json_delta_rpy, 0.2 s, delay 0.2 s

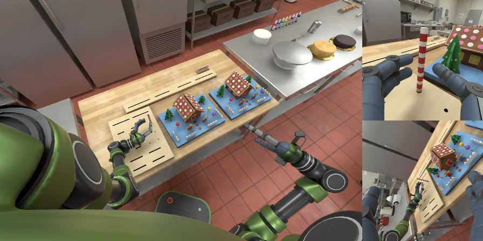R 417 -191 1247, 57 74 -36, 22 -56 -80, 126, tips 0 -75 146, 12 74 147, -12 74 147. L 504 351 944, 99 -14 0, -14 -99 -1, 29, tips 0 24 145, 12 -22 146, -12 -23 147. Base. Camera 97 18 1773, 50 13 -86, 26 -97 0

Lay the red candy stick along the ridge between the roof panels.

{"left": {"position": {"x": 0.1, "y": -1.0, "z": -0.5}}}
